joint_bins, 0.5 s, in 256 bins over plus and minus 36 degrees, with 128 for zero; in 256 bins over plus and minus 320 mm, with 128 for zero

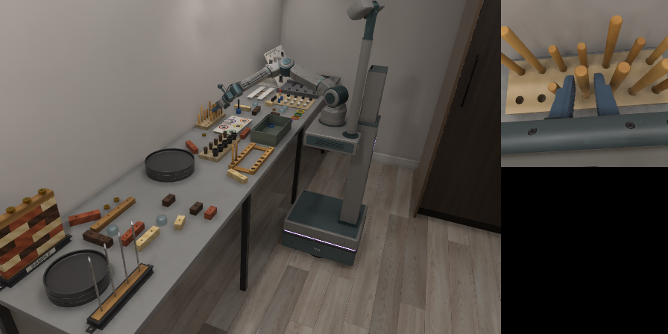R joints 23 72 63 83 -116 47 -101, 804 118 89, 71 -1 -71, -1 -100 0, 22. Torso joints 519. Base. Camera -290 2146 980, 33 -80 -50, -92 -39 3

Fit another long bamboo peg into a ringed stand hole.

125 135 125 121 124 125 128 0 128 128 128 128
